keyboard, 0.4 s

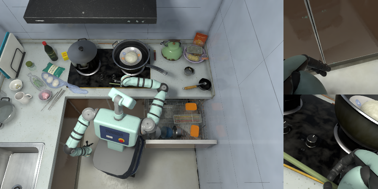R -174 1464 775, -37 90 -22, 15 29 95, 0, tips 15 30 90, 16 46 92, 6 37 56. L -531 1961 353, 27 78 56, 88 -43 18, 81, tips 13 10 103, 18 -89 104, 3 -89 105. Base. Camera 2390, 0 91 42, 100 0 0

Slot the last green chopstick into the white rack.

R> d103 r10 s12 k1 q8 j1
